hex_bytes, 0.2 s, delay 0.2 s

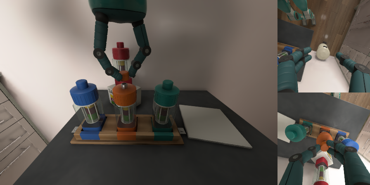R -31 61 198, 0 100 -1, -95 -1 -31, 14, tips 0 -16 145, 12 15 146, -12 15 146. L -344 29 57, -1 100 -8, -97 -3 -24, 65, tips 0 41 145, 12 -40 147, -12 -40 147. Base. Head -22 30. Camera 258, 0 50 87, 100 0 0

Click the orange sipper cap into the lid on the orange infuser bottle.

7FE807859800800800FFF8008008008008008008008008008008008008008008007A8800800800800800800800800800800800800800800
